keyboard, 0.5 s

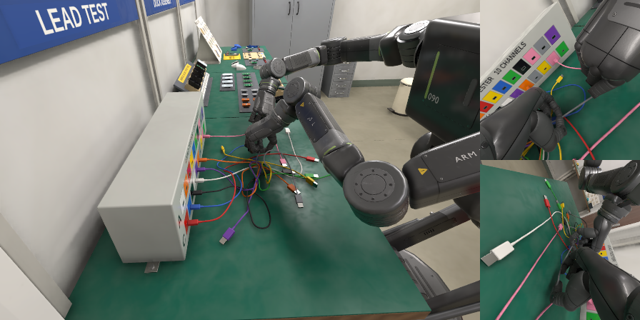R 51 412 765, -42 90 -9, 11 -4 -99, 7, tips 18 31 105, 18 62 108, 7 44 74, -10 40 66, -22 39 60. L 49 416 637, 0 100 0, 99 0 -14, 0, tips 18 -41 105, 20 -50 107, 6 -45 62, -10 -43 56, -22 -42 51. Base. Camera 431, -1 56 83, 100 2 0

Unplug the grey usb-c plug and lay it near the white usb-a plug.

R> a3 r7 s5 k9 e12 l3 z6 index 0 1 1
